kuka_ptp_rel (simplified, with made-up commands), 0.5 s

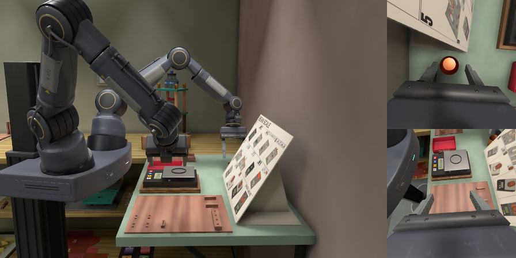R joints 24 30 16 112 18 53 -122, 388 -129 159, -14 69 -71, 98 20 0, 90. L joints 6 52 -21 73 20 55 -109, 573 293 73, 6 -33 -94, -98 -20 0, 69. Torso joints 568. Base. Camera 616 -1023 443, -16 97 -19, 99 17 1

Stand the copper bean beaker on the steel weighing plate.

L: PTP_REL {A1 0.88, A2 1.61, A3 0.51, A4 -1.21, A5 0.25, A6 -0.35, A7 -0.41}
